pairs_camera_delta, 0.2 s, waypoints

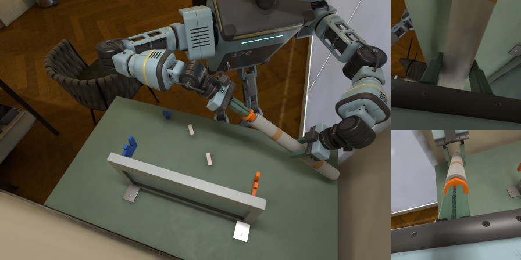R 163 -61 728, 83 52 23, -37 80 -47, 3. L 357 68 790, -42 30 86, -39 80 -47, 43. Base. Camera 883, -5 -53 -85

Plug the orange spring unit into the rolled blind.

R: position x=+13 y=+8 z=+4 rotation rx=+0.0 ry=+0.1 rz=+0.0 grip=-3 | L: position x=+0 y=-1 z=+0 rotation rx=+0.0 ry=-0.1 rz=+0.0 grip=-10
